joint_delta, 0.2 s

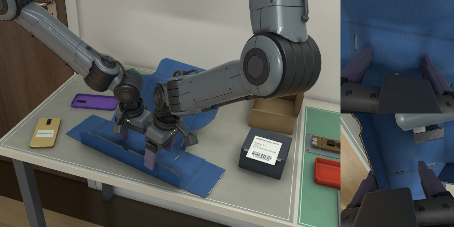R joints -28 23 -49 93 7 -48 -34, 80 -77 856, 6 17 -98, 99 -17 3, 75. L joints 1 17 -81 75 11 -55 63, 154 26 817, 17 -3 -98, -15 -99 0, 94. Torso joints 728. Base. Camera -644 -406 1540, 76 32 -57, 40 -91 3

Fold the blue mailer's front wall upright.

R493501502503498499505461 L501497498486496511498500 B500500500
